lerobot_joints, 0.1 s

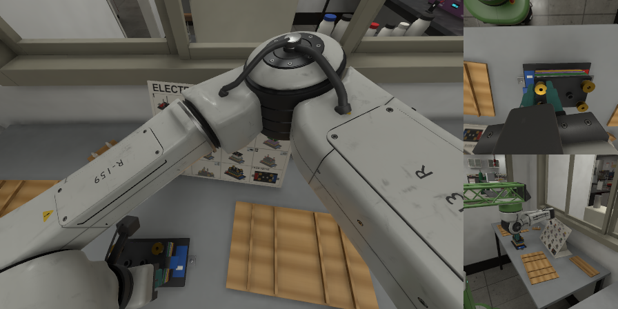R joints -16 89 -103 112 -96 78 117, 455 368 105, 0 0 -100, -21 98 0, 24. Torso joints 466. Base. Camera 511 197 522, 52 2 -85, 3 -100 0
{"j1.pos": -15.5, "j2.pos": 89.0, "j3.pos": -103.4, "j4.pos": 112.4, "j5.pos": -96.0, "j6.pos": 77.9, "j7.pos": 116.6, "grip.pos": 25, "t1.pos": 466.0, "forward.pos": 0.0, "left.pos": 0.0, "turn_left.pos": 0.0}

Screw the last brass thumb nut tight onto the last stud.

{"j1.pos": -15.2, "j2.pos": 87.8, "j3.pos": -102.7, "j4.pos": 112.4, "j5.pos": -96.9, "j6.pos": 79.0, "j7.pos": 143.9, "grip.pos": 0, "t1.pos": 465.8, "forward.pos": 0.0, "left.pos": 0.0, "turn_left.pos": 0.0}
